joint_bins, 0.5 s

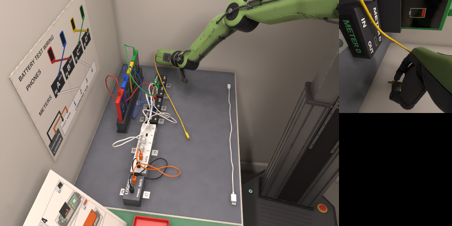R joints -52 45 40 -43 87, -272 -709 60, -82 -14 -56, 11 -99 8, 0, tips 17 36 106, 19 55 108, 7 45 64, -10 42 56. Torso joints 852. Base. Camera 749 -415 824, -66 -18 -73, -26 96 0

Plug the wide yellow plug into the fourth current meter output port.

131 126 119 134 126 0 128 128 128 128 128 128 128 128 128 128 128 128 128 128 128 128
